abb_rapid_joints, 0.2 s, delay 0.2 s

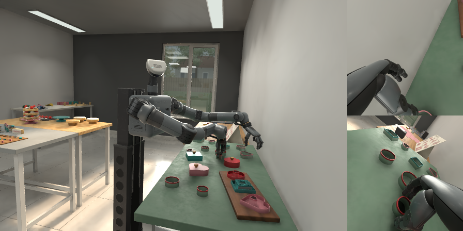R joints 68 -1 -72 73 69 -52 -9, 443 302 34, 0 0 -100, -2 100 0, 55, tips 17 11 123, 27 82 124, 6 83 124, -13 40 67. L joints 34 65 -26 88 74 -60 -6, 659 381 111, 1 0 -100, -91 40 0, 73, tips 16 -2 123, 28 -91 125, 6 -91 125, -13 -40 67. Torso joints 668. Base. Camera 691 -1133 481, -39 91 -13, 92 40 5
T_ROB_R: MoveAbsJ [68.1,-1.4,-71.7,72.5,69.0,-52.4,-8.9], vmax, fine, tool0;
T_ROB_R: g_MoveTo 54.9;
T_ROB_R: Set_thumb [16.6,11.1,123.3];
T_ROB_R: Set_index [26.8,82.3,124.3];
T_ROB_R: Set_middle [5.6,82.7,124.5];
T_ROB_R: Set_ring [-13.1,40.4,66.6];
T_ROB_L: MoveAbsJ [33.8,64.7,-26.1,88.1,74.1,-59.8,-5.6], vmax, fine, tool0;
T_ROB_L: g_MoveTo 73.0;
T_ROB_L: Set_thumb [16.4,-1.7,123.4];
T_ROB_L: Set_index [27.6,-91.0,125.0];
T_ROB_L: Set_middle [5.6,-91.4,124.9];
T_ROB_L: Set_ring [-13.1,-40.0,66.6];
Set_torso [668.4];
Set_base [0.0,0.0,0.0];

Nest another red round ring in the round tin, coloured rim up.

T_ROB_R: MoveAbsJ [67.7,-1.6,-72.0,72.3,68.8,-52.0,-9.1], vmax, fine, tool0;
T_ROB_R: g_MoveTo 54.8;
T_ROB_R: Set_thumb [16.6,10.8,123.3];
T_ROB_R: Set_index [27.2,82.4,124.3];
T_ROB_R: Set_middle [5.6,82.9,124.5];
T_ROB_R: Set_ring [-13.1,40.4,66.7];
T_ROB_L: MoveAbsJ [33.9,64.7,-26.2,88.1,74.1,-59.8,-5.6], vmax, fine, tool0;
T_ROB_L: g_MoveTo 73.1;
T_ROB_L: Set_thumb [16.6,-1.6,123.4];
T_ROB_L: Set_index [28.1,-90.9,125.0];
T_ROB_L: Set_middle [5.6,-91.6,124.9];
T_ROB_L: Set_ring [-13.2,-40.0,66.5];
